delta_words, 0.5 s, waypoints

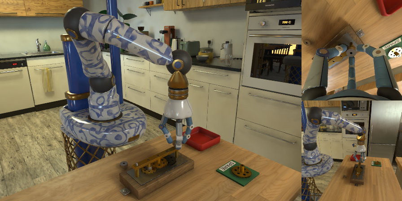R 77 348 635, 0 100 1, 86 1 -51, 31, tips 0 -23 146, 20 12 147, -20 12 147. Base. Camera 1288, -1 31 95, 100 2 0

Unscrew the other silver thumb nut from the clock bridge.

R right 0 cw 67t500501501i500500500m500500500 B500500500
